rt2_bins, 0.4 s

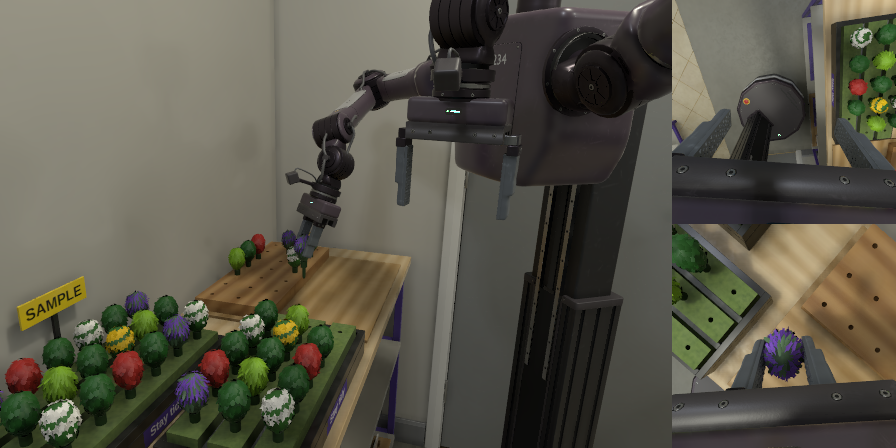R 410 -244 191, 37 9 -92, 24 -97 0, 36. L 332 258 417, 0 0 -100, 72 -70 0, 110. Base. Camera 616 760 546, -26 -93 -28, -96 26 2

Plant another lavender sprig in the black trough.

0 131 206 123 128 128 126 180 128 128 128 128 128 128 0 128 128 128
